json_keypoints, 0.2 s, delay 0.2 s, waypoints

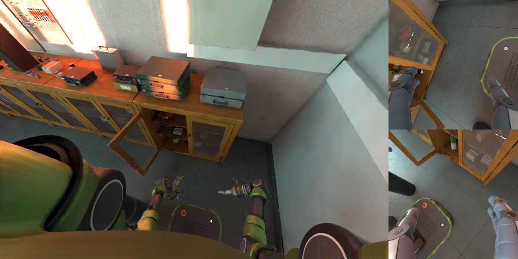R 363 -161 774, 30 43 -85, 74 -67 -7, 126, tips 0 -75 146, 12 74 147, -12 74 147. L 288 160 698, 48 -32 -81, -87 -28 -41, 126, tips 0 75 145, 12 -74 147, -12 -74 147. Camera 102 17 1744, 57 14 -81, 24 -97 0
{"right": {"points": [327.2, -211.9, 876.0, 309.6, -111.6, 779.2, 417.3, -209.7, 768.3], "thumb": [0.0, -74.8, 145.6], "index": [11.5, 73.6, 146.7], "middle": [-11.5, 73.6, 146.7]}, "left": {"points": [230.1, 198.7, 795.1, 224.7, 139.5, 667.9, 351.8, 180.0, 727.5], "thumb": [0.0, 75.2, 145.4], "index": [11.5, -74.1, 146.5], "middle": [-11.5, -74.1, 146.5]}}

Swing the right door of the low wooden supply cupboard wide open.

{"right": {"points": [327.1, -212.0, 835.9, 309.6, -111.7, 739.1, 417.4, -209.8, 728.4]}, "left": {"points": [230.1, 198.6, 755.2, 224.7, 139.4, 627.9, 351.8, 179.9, 687.5]}}
